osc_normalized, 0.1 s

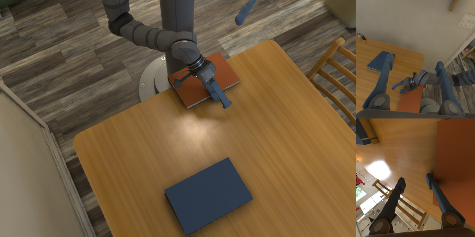R 513 41 790, 52 42 -74, -74 -21 -64, 62. L 428 26 1182, 39 -83 -39, -90 -43 0, 124. Camera 994 -210 1806, -40 7 -91, 24 97 -3

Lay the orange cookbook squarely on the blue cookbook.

[-0.005, -0.004, 0.000, 0.000, 0.000, 0.000, -0.01, 0.000, 0.000, 0.000, 0.000, 0.000, 0.000, -1.00]
